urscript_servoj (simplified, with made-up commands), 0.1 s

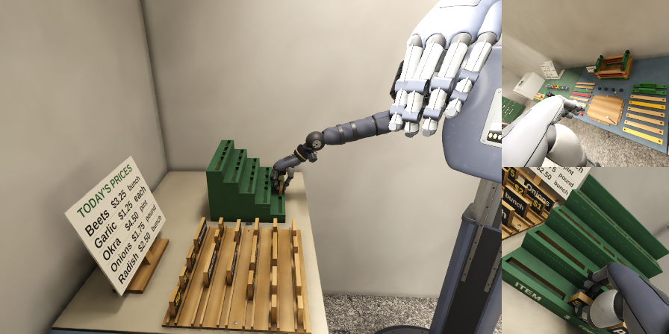R joints -61 17 56 102 57 -31 0, 83 -652 59, 7 -9 -99, 67 -73 11, 8, tips 15 36 125, 24 59 125, 7 59 126, -10 43 55, -22 42 51. L joints 118 7 -81 87 81 -97 79, 505 -69 536, 0 0 -100, -100 0 0, 96, tips 15 12 123, 21 -106 124, 4 -106 125, -13 -107 122, -28 -104 102. Torso joints 803. Base. Camera 900 52 633, -62 -67 -41, -72 69 -3
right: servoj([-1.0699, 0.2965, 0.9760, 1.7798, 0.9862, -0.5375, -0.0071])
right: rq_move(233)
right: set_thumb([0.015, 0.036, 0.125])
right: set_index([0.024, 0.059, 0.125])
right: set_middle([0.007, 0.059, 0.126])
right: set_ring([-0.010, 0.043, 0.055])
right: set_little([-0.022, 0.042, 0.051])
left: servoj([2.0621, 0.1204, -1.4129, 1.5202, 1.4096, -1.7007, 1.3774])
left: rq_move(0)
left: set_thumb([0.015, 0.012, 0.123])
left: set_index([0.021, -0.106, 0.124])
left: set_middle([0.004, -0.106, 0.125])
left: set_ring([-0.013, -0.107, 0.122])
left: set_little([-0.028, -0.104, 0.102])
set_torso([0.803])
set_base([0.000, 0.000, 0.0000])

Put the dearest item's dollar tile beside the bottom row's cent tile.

right: servoj([-1.0517, 0.2705, 1.0206, 1.8096, 0.9920, -0.5923, -0.0354])
right: rq_move(221)
right: set_thumb([0.015, 0.032, 0.125])
right: set_index([0.024, 0.062, 0.125])
right: set_middle([0.007, 0.062, 0.125])
right: set_little([-0.021, 0.042, 0.051])
left: servoj([2.0630, 0.1219, -1.4118, 1.5212, 1.4106, -1.7014, 1.3771])
set_base([0.000, 0.000, -0.0002])
